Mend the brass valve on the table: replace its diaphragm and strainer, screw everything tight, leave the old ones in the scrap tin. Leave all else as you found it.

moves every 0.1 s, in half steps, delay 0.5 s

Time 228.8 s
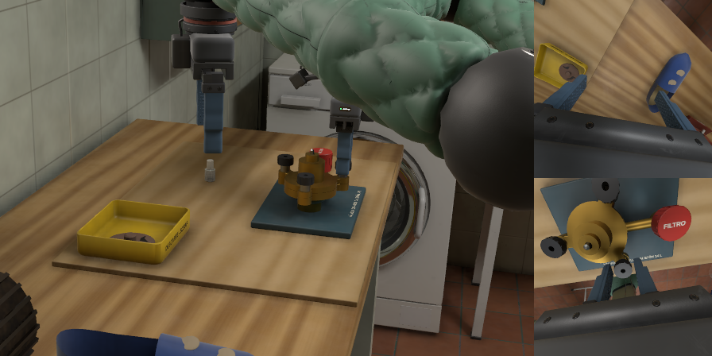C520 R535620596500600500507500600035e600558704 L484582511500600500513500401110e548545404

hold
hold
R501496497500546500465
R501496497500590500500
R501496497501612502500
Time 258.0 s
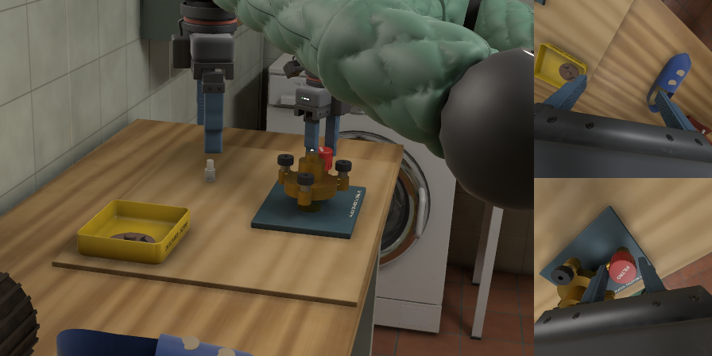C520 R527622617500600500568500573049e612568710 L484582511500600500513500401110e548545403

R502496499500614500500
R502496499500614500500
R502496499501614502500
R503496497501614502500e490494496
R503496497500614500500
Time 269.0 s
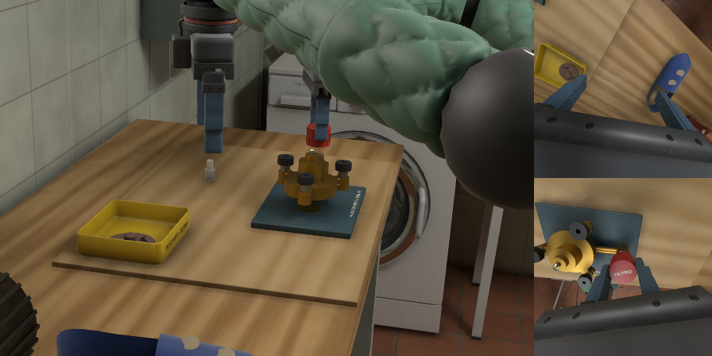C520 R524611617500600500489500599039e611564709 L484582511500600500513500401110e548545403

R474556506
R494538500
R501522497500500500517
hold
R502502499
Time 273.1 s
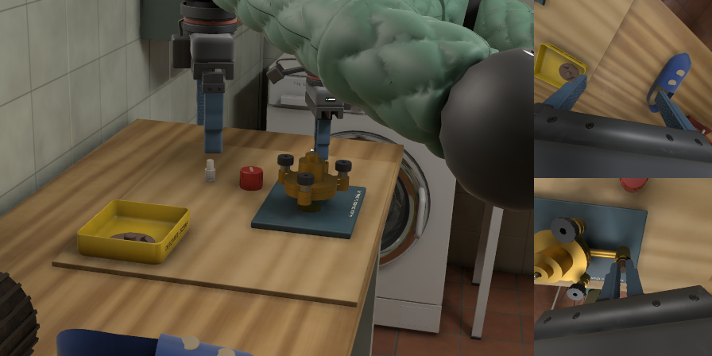C520 R527620617500600500489500599011e612568710 L484582511500600500513500401110e548545403

R408474435e397404435
R395488425
R390496424
R393498426
R390498424e389448406
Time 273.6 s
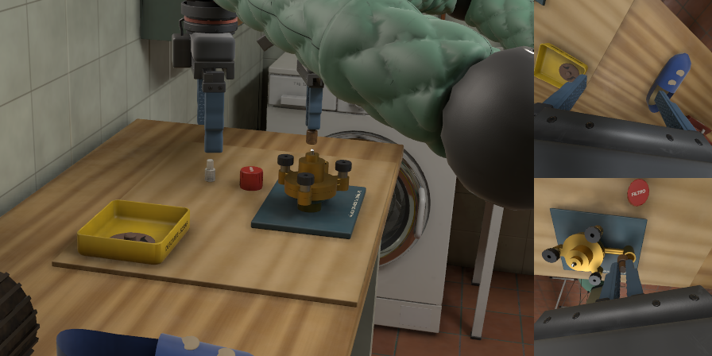C520 R521605612500600500489500599011e607558707 L484582511500600500513500401110e548545403

R392498424e392464402
R390504423e392474398
R391524426e394490397
R394544427e394508397
R408560436
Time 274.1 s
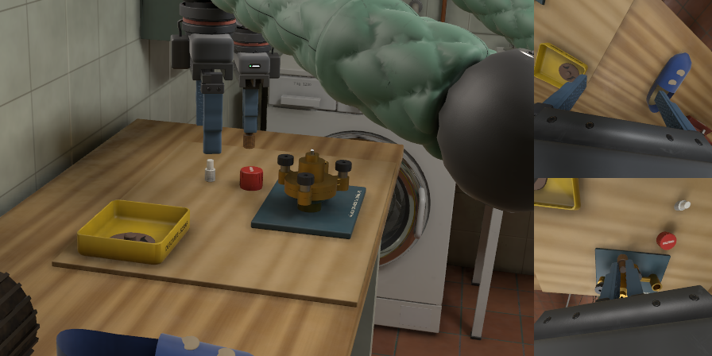C520 R493604594501600500489500599011e582535688 L484582511500600500513500401110e548545404

R430558451
R458542472
R482524488
R497510497
hold
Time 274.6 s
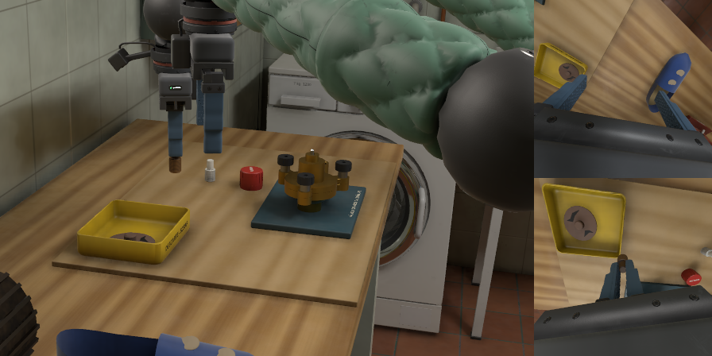C520 R465610575501600500489500599011e557529664 L484582511500600500513500401110e548545404

R502498499501500502500
hold
R502500499
R502518499
R502538499
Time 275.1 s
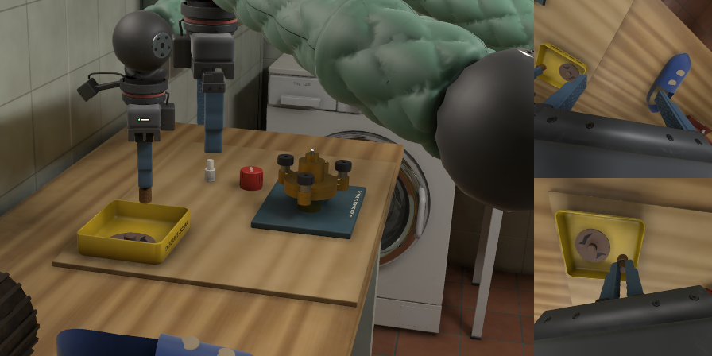C520 R457619569500600500489500599011e547532654 L484582511500600500513500401110e548544404

R502544499
R502540499
R502526499
R502514499500500500519
hold
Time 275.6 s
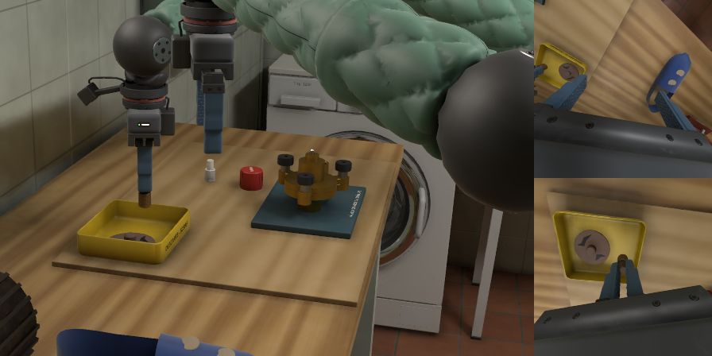C520 R457622569500600500489500599011e547533654 L484582511500600500513500401110e548544404

R504498498
hold
R501498497
hold
hold
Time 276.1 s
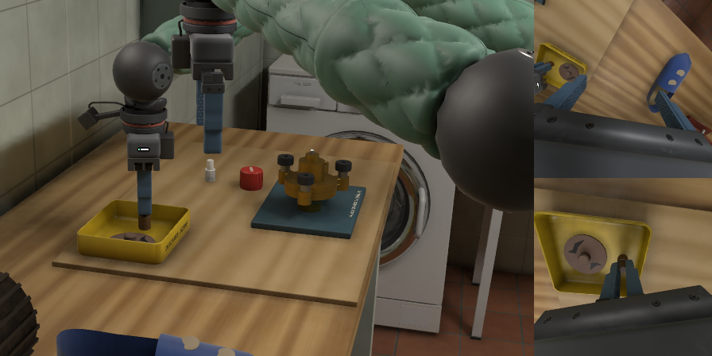C520 R456630570500600500489500599011e545536653 L484582511500600500513500401110e548544404

R504496498
hold
hold
hold
R502480499
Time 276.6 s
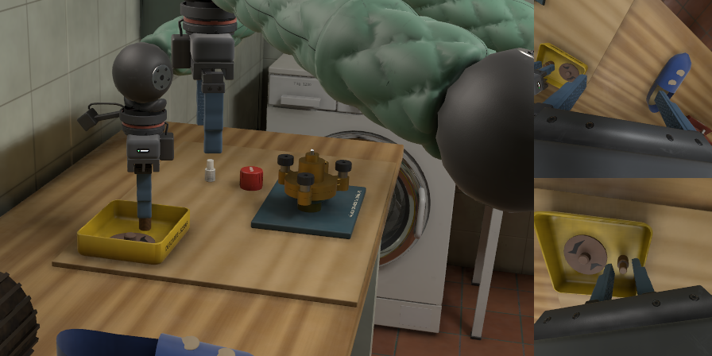C520 R456630570500600500489500599030e545536653 L484582511500600500513500401110e548544404

R503462503
R509446516501502502500
R517446536
R529462568500504500500
R538482595
R543496614500504500500e556508566
R546498620500504500500e561502563
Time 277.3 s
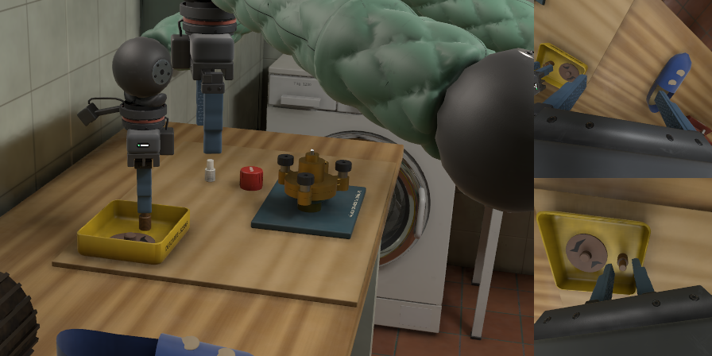C520 R456627570500600500489500599030e546535654 L484582511500600500513500401110e548544404

R548496619500504500500
R548494619
R546496621502504499500
R543496614502504499500
R537500593502504499500
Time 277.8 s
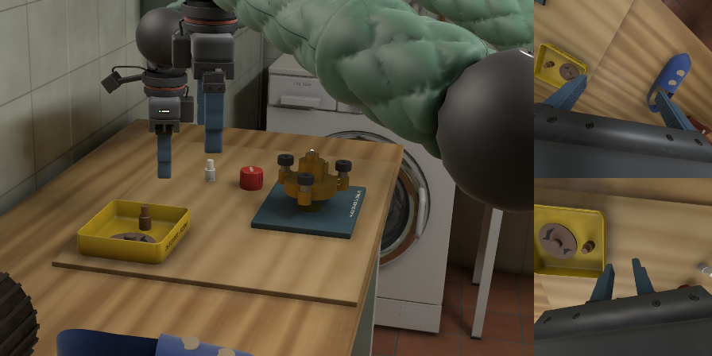C520 R464620589500600500492500600030e559533668 L484582511500600500513500401110e548545404

R529506570
R517510536502502499500
R508512514500502500500
R503506501500502500500
hold
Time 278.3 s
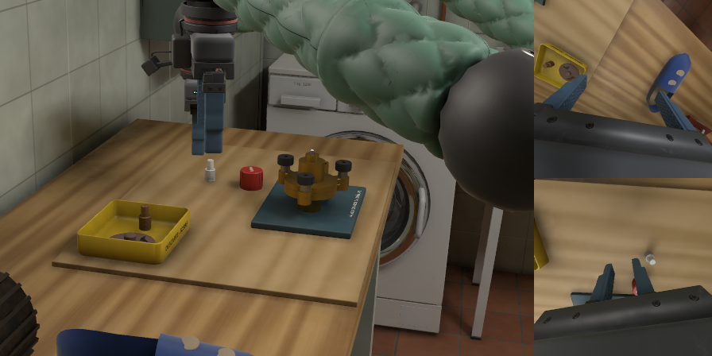C520 R475620620499600500495500600030e580539688 L484582511500600500513500401110e549545403

hold
hold
R504518498
R503540501e477516492
R503542501
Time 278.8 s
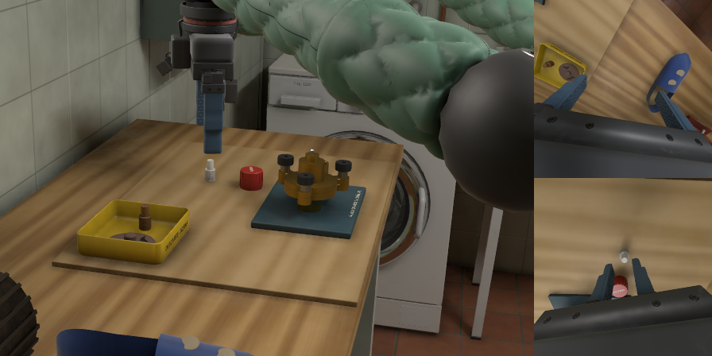C520 R479623630500600500497500600030e587544694 L484582511500600500513500401110e549545403

R501526502500500500479
R502508499
hold
hold
R504494498
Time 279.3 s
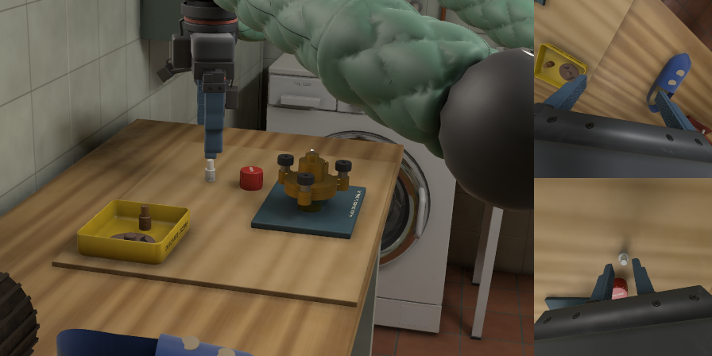C520 R479627630500600500497500600030e586545694 L484582511500600500513500401110e548545403

R504482498
R509464496500500500497
R527438491
R548420486
R579416476
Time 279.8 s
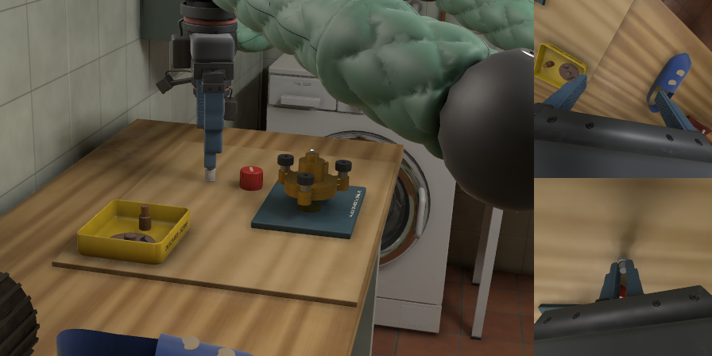C520 R479631631500600500497500600011e585547694 L484582511500600500513500401110e549545403

R601428471e546514526
R616454467e550530531
R620478465e547540530
R622494464e546546528
R615498465e540548524
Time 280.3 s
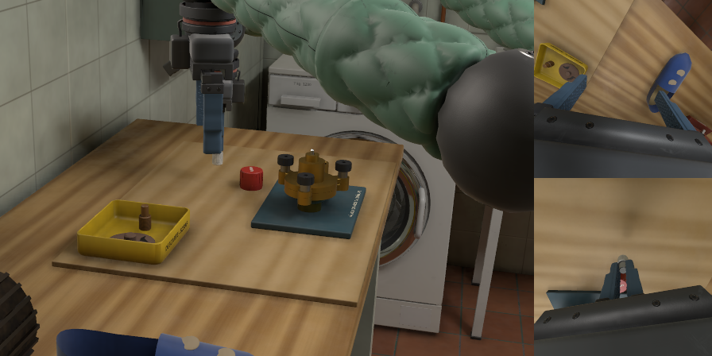C520 R483620629500600500497500600011e590545696 L484582511500600500513500401110e548545403

R598500470
R575502477
R546508485
R520512492
R507508497
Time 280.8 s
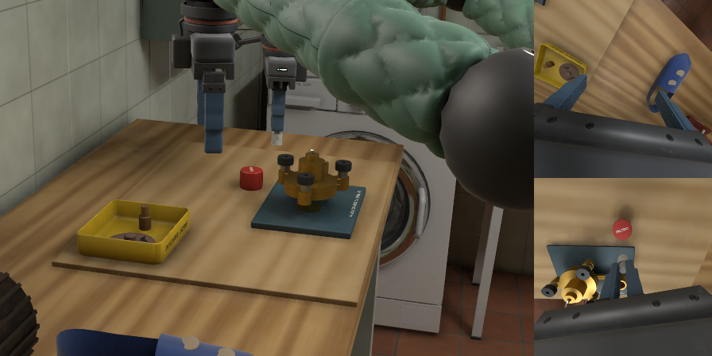C520 R511610621499600500497500600011e606554705 L484582511500600500513500401110e548545403

hold
R504498498
hold
R504498498
R504512498
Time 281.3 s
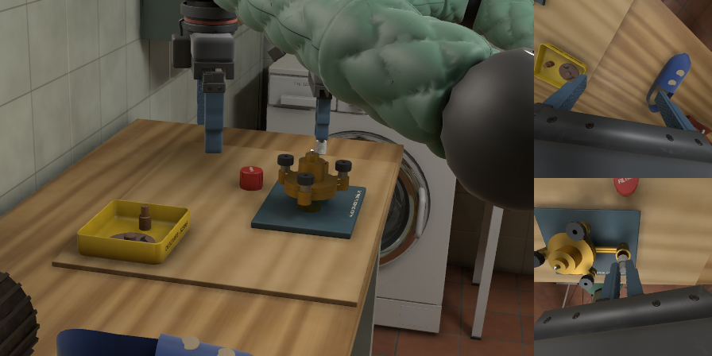C520 R527612617499600500497500600011e612563709 L484582511500600500513500401110e548545403

R501526497
R501532497
R502530499
R504522498
R504516498
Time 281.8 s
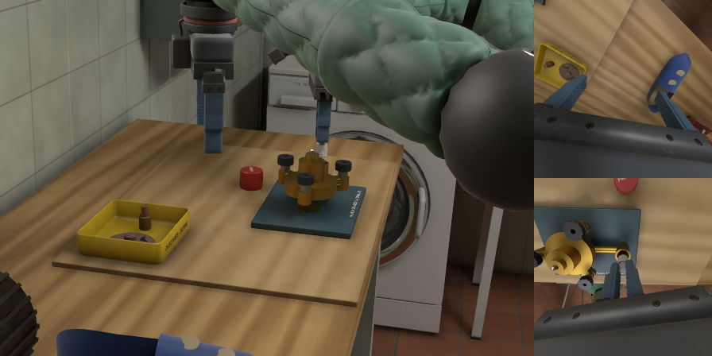C520 R527613617500600500497500600011e613564709 L484582511500600500513500401110e548545404

R504506498
R502500499
R502498499
hold
R502498499500500500519
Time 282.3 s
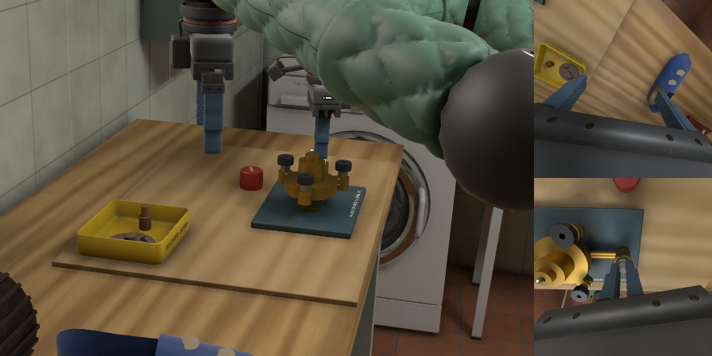C520 R527621617500600500497500600011e613565709 L484582511500600500513500401110e548545404

hold
hold
hold
hold
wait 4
R504494498
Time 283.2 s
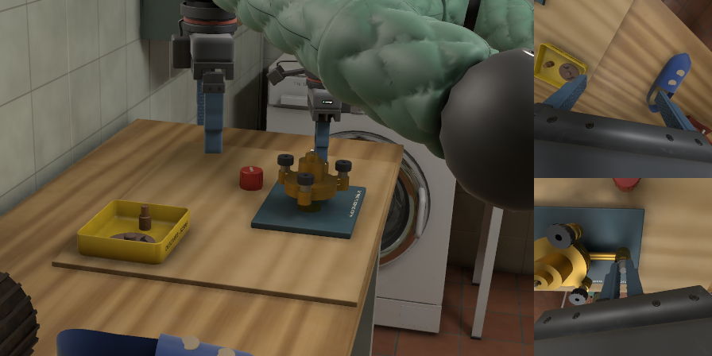C520 R527622617500600500497500600011e613565710 L484582511500600500513500401110e548545404

R504492498
R504482498
R499470498500500500526
R489464500500498500500
R474468504500496500500
R444480512500494500500e462460481
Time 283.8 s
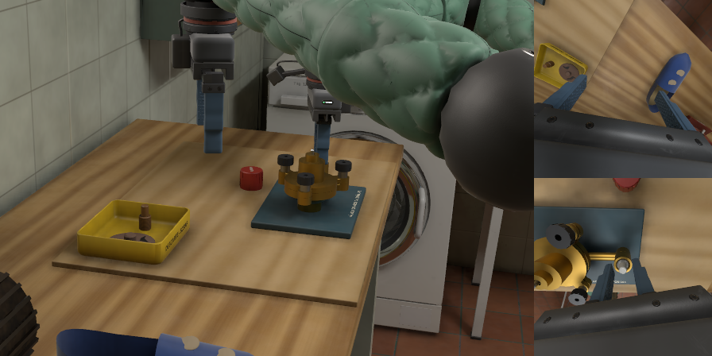C520 R527622617500600500497500600030e613566710 L484582511500600500513500401110e548545404

R418492517500494500500
R401504522500492500500
R396512522501492502500
R414526518501492502500
R441536514501494502500
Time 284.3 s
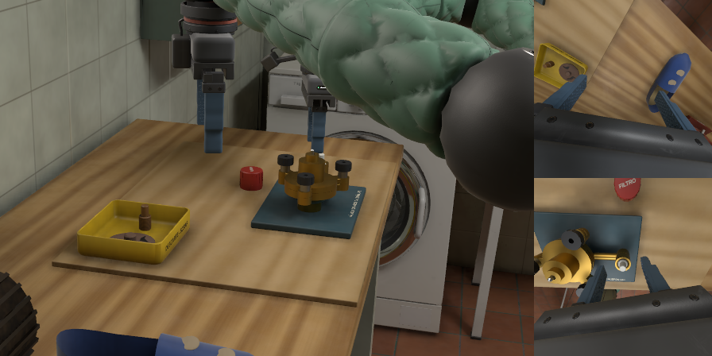C520 R523616618500600500495500600056e611562709 L484582511500600500513500401110e548545403

R469532509501494502500
R490520502
R500508500
hold
hold
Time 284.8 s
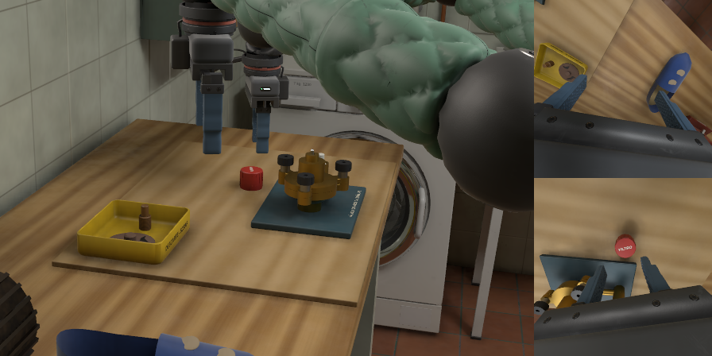C520 R499620623501600500489500599056e599550702 L483582511500600500513500401110e548545404

hold
R507516497e488508496
R511534500
R511542500
R504532500
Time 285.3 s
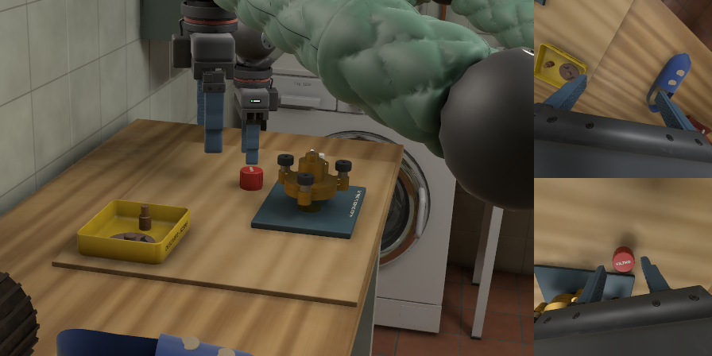C520 R496625624500600500487500599056e596549700 L484582511500600500513500401110e548545403

R504522498
R504512498500498500460
R503502497500498500460
R503498497500500500460
R502496499500500500461
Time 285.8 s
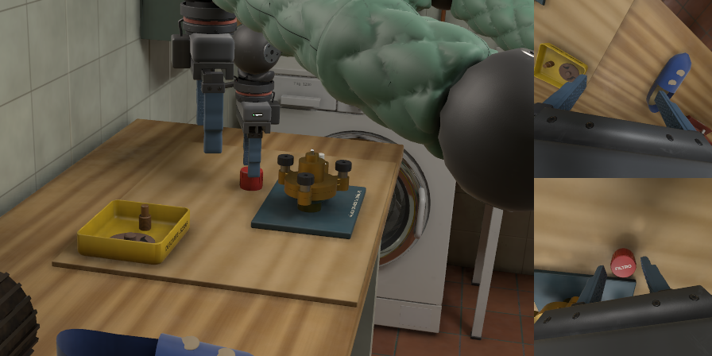C520 R497631624500600500487500599056e596552701 L484582511500600500513500401110e548545403

R502494499
R506478498500496500500
R511456495500490500500
R533430491500484500500
R561412485500480500500
R593406478500476500500e548524526
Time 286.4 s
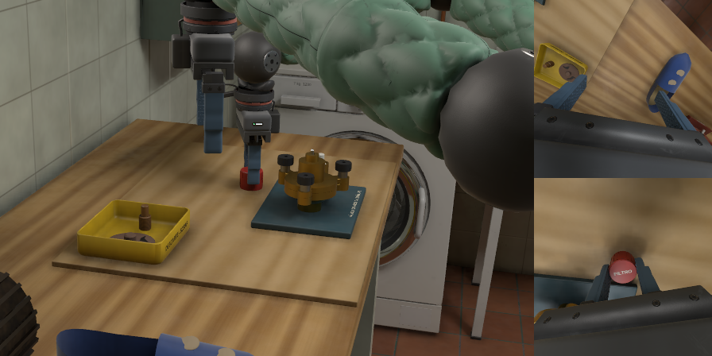C520 R497634624500600500486500599039e595552701 L484582511500600500513500401110e548545403

R612418473500476500500
R610446472500476500500
R590476476501476497500
R557500485501480497500
R529510492499486498500
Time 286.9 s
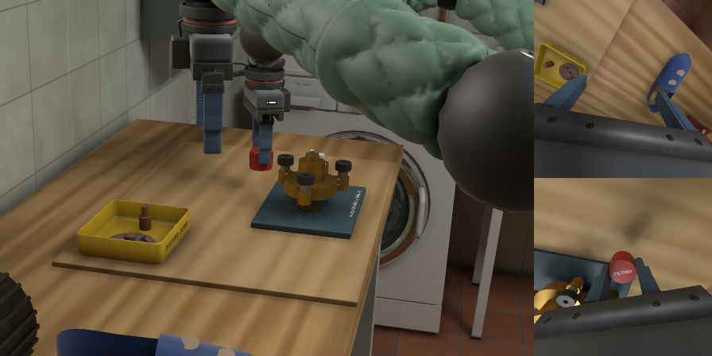C520 R503622622500600500476500597039e601552703 L484582511500600500513500401110e548545403

R511510495499492498500
hold
hold
hold
R504510500501496502500
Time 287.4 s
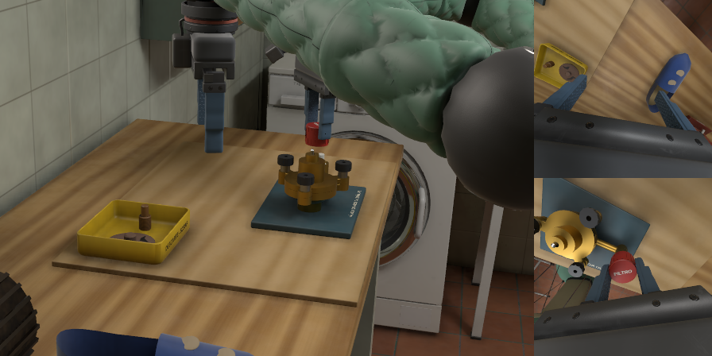C520 R526611617499600500457499590039e612562709 L484582511500600500513500401110e548545403

R504524500501494502500
R504532500
R502528499500498500500
R502520499
R503512497
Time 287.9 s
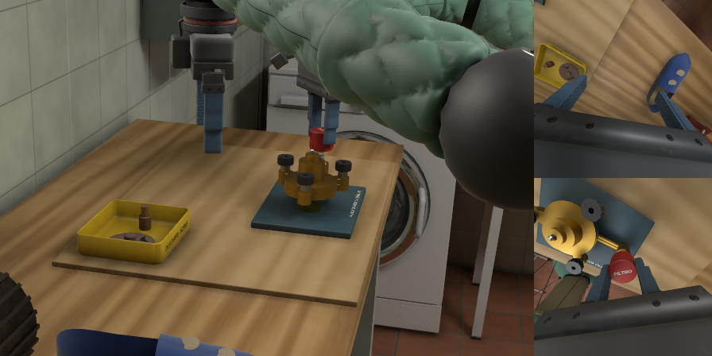C520 R527613616500600500454500589039e612563709 L484582511500600500513500401110e548545403

R503504497
hold
hold
R504496498
hold
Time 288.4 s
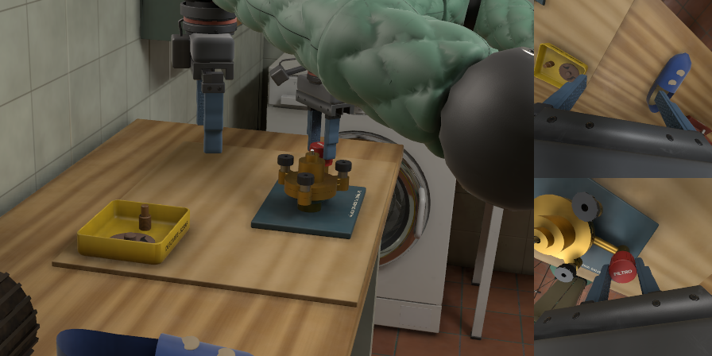C520 R527620617500600500451500587039e613565710 L484582511500600500513500401110e548545403

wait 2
R504498498500546500500
R503498497500590500500
R503498497500614500500
R501498497500614500500e490494498
R502498499500618500500
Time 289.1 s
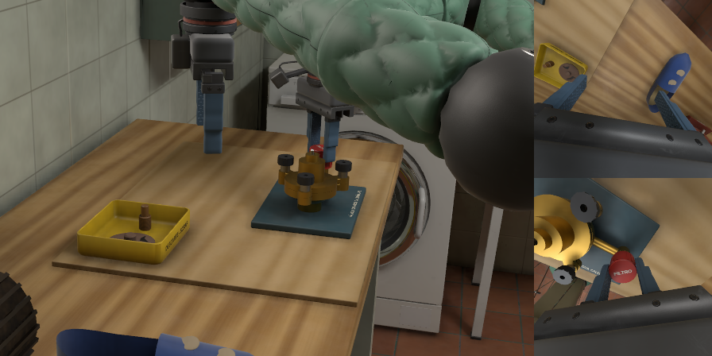C520 R527621617500600500451500587039e613565710 L484582511500600500513500401110e548545403

R504498498498616501500
R504498498500618500500
R502498499500616500500
R502498499501614502500
R502498499501612502500e492492497
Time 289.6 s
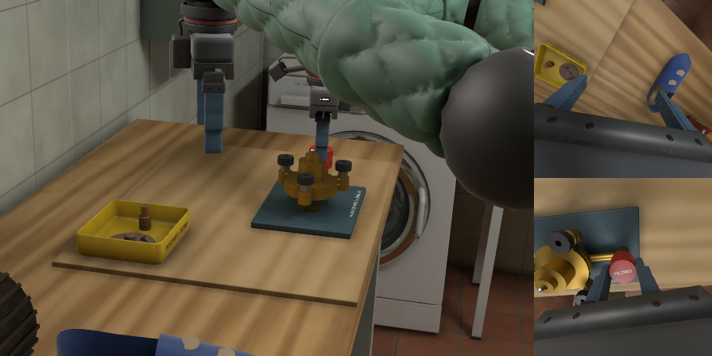C520 R527621617500600500519500598039e612565709 L484582511500600500513500401110e548545403

R504498498500614500500
R504498498500616500500
R504498498501614502500
R504498498501614502500e492492497
R504498498501616502500
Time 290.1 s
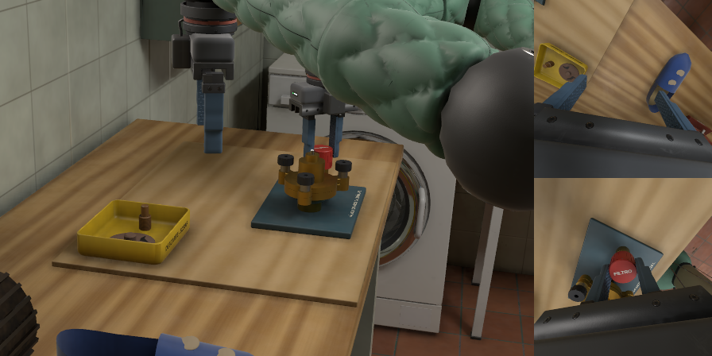C520 R527621617500600500594500534039e613564709 L484582511500600500513500401110e548545403

R504498498500616500500
R504496498500614500500
R504496498501614502500e489492494
R504496498500614500500
R504496498500614500500
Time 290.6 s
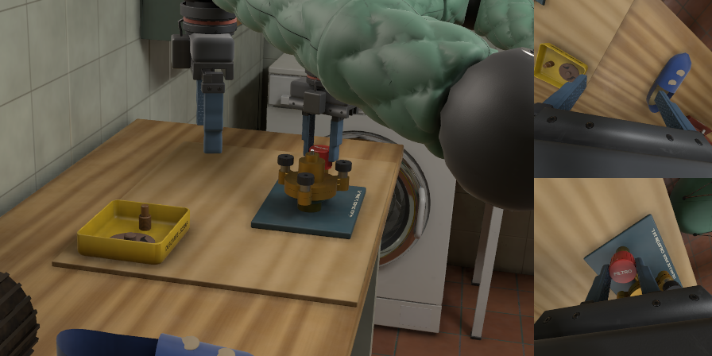C520 R527621617500600500579500439039e613563709 L484582511500600500513500401110e548545404

R504496498500616500500
R504496498500616500500e491484495
R504496498500614500500
R504496498500614500500e489490494
R504496498500616500500
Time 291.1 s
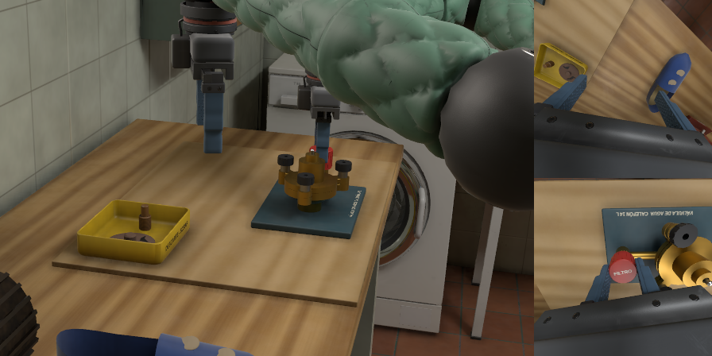C520 R527621617500600500489500401039e613564709 L484582511500600500513500401110e548545403

R504496498500614500510
R503496497500558500500
R503496497500472500500e490492496
R502498499500408500500
R503498501500386500500
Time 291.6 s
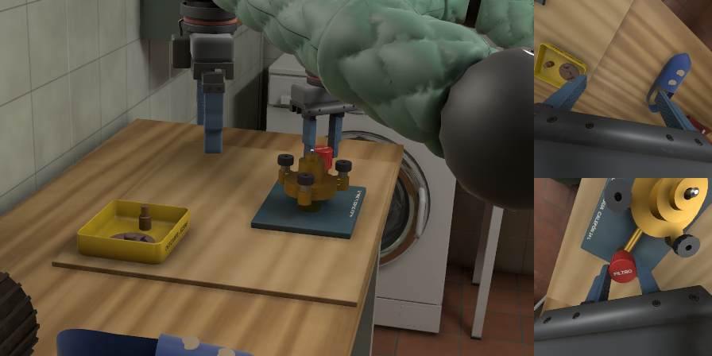C520 R527621617500600500410500457039e613562709 L484582511500600500513500401110e548545403

R502496499500386500500
R504496498502386499500e488494496
R504496498502384499500
R504498498500384500500
R501496497500384500500
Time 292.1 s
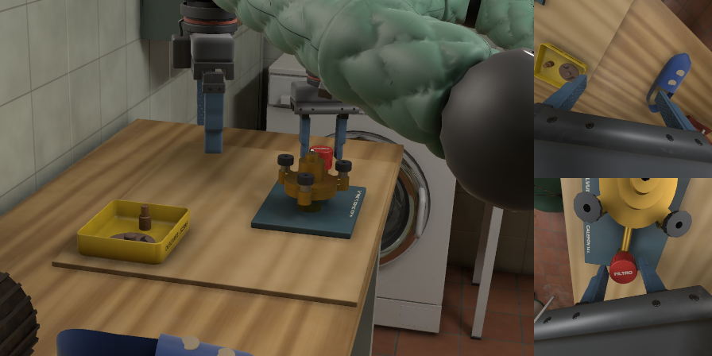C520 R527621616500600500404500473049e613562709 L484582511500600500513500401110e548545403

R502496499500386500500
R502496499500388500500e490496496
R504496498500384500500
R504496498500384500500
R504496498500384500500
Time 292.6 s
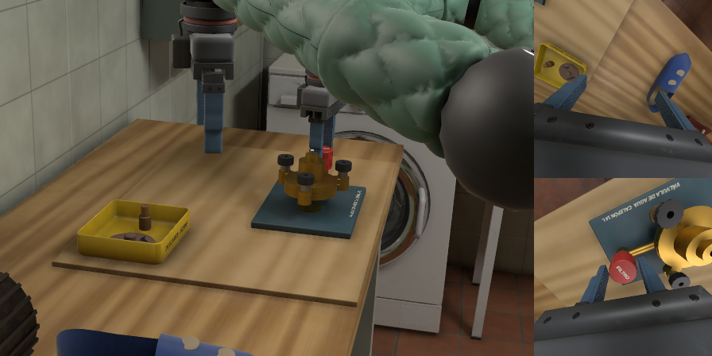C520 R527621617500600500462500407049e613563709 L484582511500600500513500401110e548545403

R502498499500388500500
R501498497500386500500e490494498
R503496497500386500500
R504496498500384500500
R502496499501386502500
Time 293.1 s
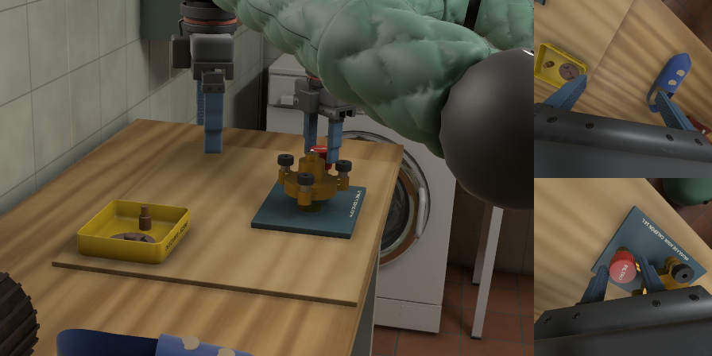C520 R527621617500600500568500426049e613564709 L484582511500600500513500401110e548545403

R502496499501386502500e493498499
R504496498500384500500
R504496498500386500500
R502496499500384500500
R502496499500386500500e490496496
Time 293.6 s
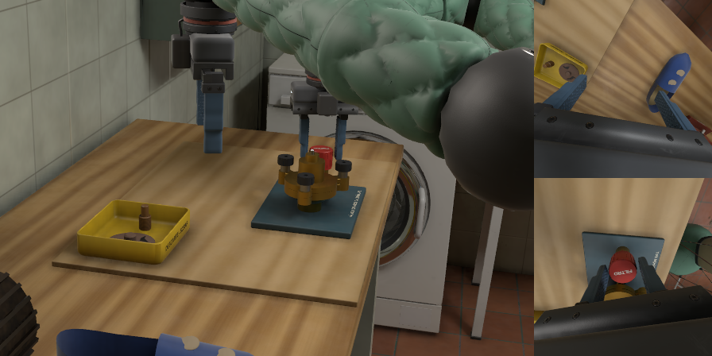C520 R527621617500600500598500519049e613564709 L484582511500600500513500401110e548545403

R504498498500388500500
R504498498500386500500
R502496499501410502483
R502496499501492502500
R504496498500572500500e489490494
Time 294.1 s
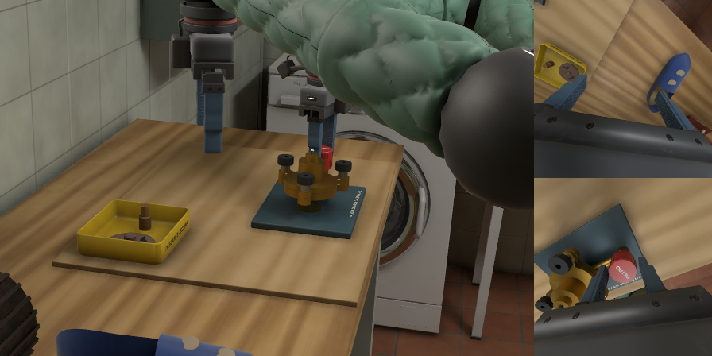C520 R527621617500600500535500594049e613564710 L484582511500600500513500401110e548545403

R503496497500608500500
R503496497500612500500
R504496498500614500500e492492497
R504496498500616500500
R504496498500614500490
